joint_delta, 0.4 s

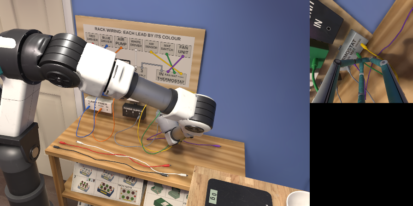R joints 30 65 -80 82 -36 -21 -59, 612 -446 835, 78 -3 -62, -62 2 -78, 0, tips 0 -1 198, 4 4 200, -4 3 200. Torso joints 514. Base. Camera -521 -507 1629, 86 12 -50, 17 -99 4

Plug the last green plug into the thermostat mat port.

R510497495496511503491557t500526487i462477476m537478477 B500500500
